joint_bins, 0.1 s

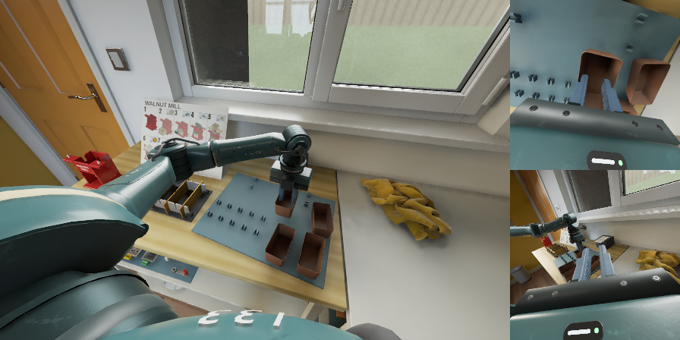R joints 57 91 -77 118 -163 -36 -121, 428 -239 1062, 49 87 0, 87 -49 0, 16. L joints 68 34 -70 91 -108 96 59, 500 162 885, 1 -1 -100, 12 -99 1, 27. Torso joints 385. Base. Head 31 39. Camera 103 44 1325, 67 40 -63, 51 -86 0

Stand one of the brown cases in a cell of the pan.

128 128 128 128 128 128 128 38 134 131 132 132 134 135 129 64 128 128 128 128 128 128
